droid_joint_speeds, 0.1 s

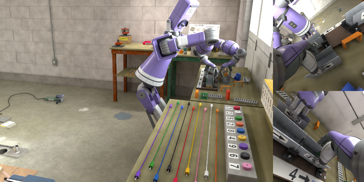R joints 132 7 -117 129 62 -89 122, 377 0 964, 0 -21 -98, 100 -1 1, 49, tips 15 13 124, 24 77 125, 6 77 125, -10 43 56. L joints 114 26 -106 62 122 -103 -138, 490 167 942, 0 0 -100, 99 12 0, 48, tips 15 -12 124, 24 -76 125, 7 -76 125, -10 -41 57. Torso joints 450. Base. Camera 398 -2095 1499, -27 91 -31, 96 29 0

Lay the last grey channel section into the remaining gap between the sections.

[0.01, 0.00, 0.01, 0.00, 0.01, 0.00, -0.01, 0.49, -0.001, -0.033, 0.000, -0.001, 0.021, 0.000, 0.000, 0.020, 0.000, 0.000, 0.000, 0.000, 0.23, 0.08, 0.17, 0.12, 0.09, -0.27, 0.18, 0.65, 0.000, 0.000, 0.000, 0.000, 0.000, 0.000, 0.000, 0.000, 0.000, 0.000, -0.010, -0.015, 0.000, 0.000, 0.000, 0.00]
